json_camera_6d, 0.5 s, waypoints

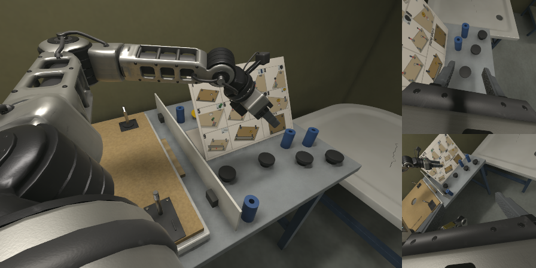R 362 150 -34, 0 -4 100, 96 27 1, 110. L 181 -50 507, 68 42 60, 30 59 -75, 60. Base. Head 50 38. Camera 1234, 0 -79 -62
{"right": {"position": [0.362, 0.150, -0.034], "rotation": [0.274, -0.961, -0.040, 0.962, 0.273, 0.011], "gripper": 0.110}, "left": {"position": [0.181, -0.050, 0.507], "rotation": [0.668, -0.690, -0.279, 0.299, 0.592, -0.748], "gripper": 0.060}, "base": [0.000, 0.000, 0.000], "head": [0.872, 0.664]}

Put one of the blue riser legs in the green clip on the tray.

{"right": {"position": [0.362, 0.150, -0.034], "rotation": [0.274, -0.961, -0.040, 0.962, 0.274, 0.011], "gripper": 0.110}, "left": {"position": [0.300, -0.091, 0.573], "rotation": [0.499, -0.854, -0.149, 0.635, 0.477, -0.608], "gripper": 0.060}, "base": [0.000, 0.000, 0.000], "head": [0.872, 0.664]}
